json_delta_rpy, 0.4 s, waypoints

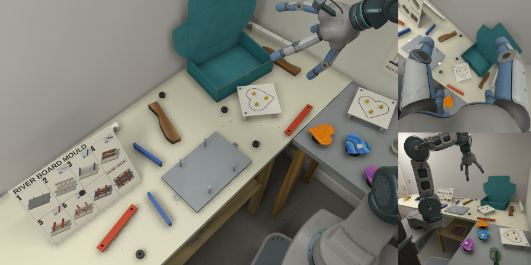R 390 -326 432, 68 0 -73, -18 -97 -17, 160, tips 0 -93 158, 93 0 158, 0 93 158, -93 0 158. Base. Camera 225 383 1049, 30 -47 -83, -84 -54 -1

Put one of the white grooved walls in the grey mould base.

{"arm": {"position": {"x": -1.8, "y": -1.2, "z": -0.1}}, "base": {"forward": 0.0, "left": 0.0, "turn_left": -10.1}}
